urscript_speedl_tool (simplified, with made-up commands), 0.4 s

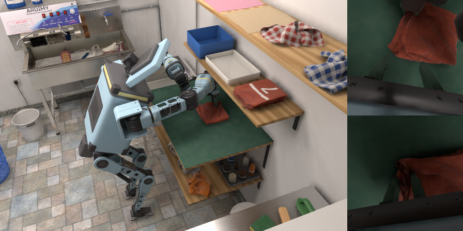R 220 1189 1555, 17 97 -17, 29 -21 -93, 25. L 76 1134 1516, 43 90 -4, 25 -16 -96, 66. Base. Camera 2092, -3 64 77, 100 5 0

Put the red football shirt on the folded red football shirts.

right: speedl(in_tool([0.000, 0.011, 0.004, -0.06, 0.02, 0.00]), a=5)
right: rq_move(232)
left: speedl(in_tool([0.000, 0.000, 0.000, 0.00, 0.00, 0.00]), a=5)
left: rq_move(103)
set_base([0.000, 0.000, 0.000])
